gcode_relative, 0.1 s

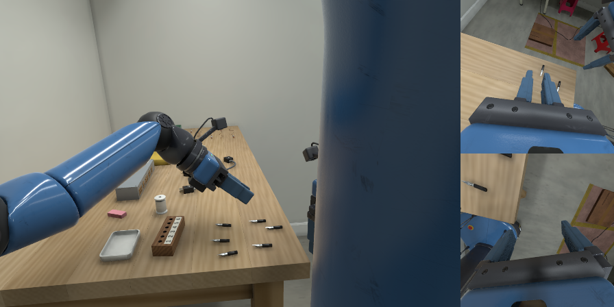R 479 -331 42, 11 -3 -99, 51 -85 8, 94. L 591 -169 84, 13 -73 -67, -98 -21 4, 21. Camera 29 -151 343, 96 1 -29, 0 -100 -5

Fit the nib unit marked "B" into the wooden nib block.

T2 G91 G1 X-2.9 Y-13.9 Z-5.3 A-3.1 B-0.8 C-2.0 S21.3
